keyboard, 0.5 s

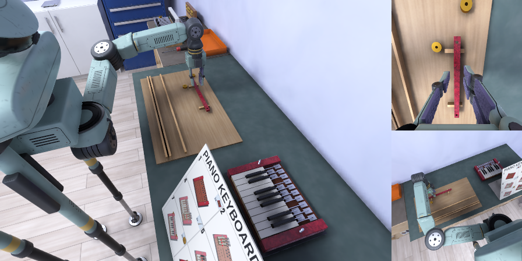R -20 566 858, 0 100 0, 96 0 28, 30. Base. Camera 641, -3 73 68, 100 4 0

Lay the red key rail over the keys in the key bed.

> f11 s1
